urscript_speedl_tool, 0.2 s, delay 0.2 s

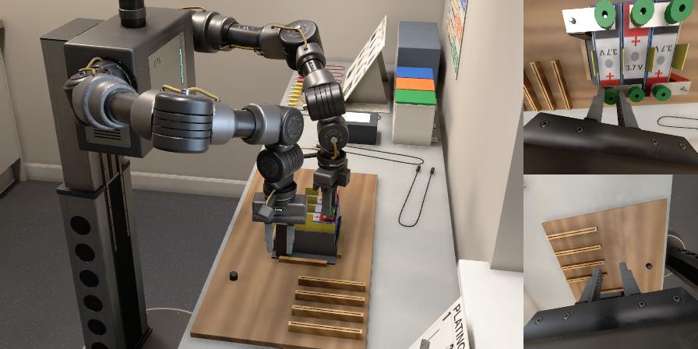R 33 821 1190, 0 100 0, -99 0 12, 31. L 162 863 1417, 0 100 0, 46 0 89, 22. Base. Camera 1009, 0 48 88, 100 1 0

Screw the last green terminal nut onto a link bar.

speedl(in_tool([0.000, 0.000, 0.000, 0.00, 0.00, 0.00]), a=5) # right
rq_move(182) # right
speedl(in_tool([0.002, -0.005, 0.000, -0.02, 0.04, 2.07]), a=5) # left
rq_move(255) # left
set_base([0.000, 0.000, 0.00])
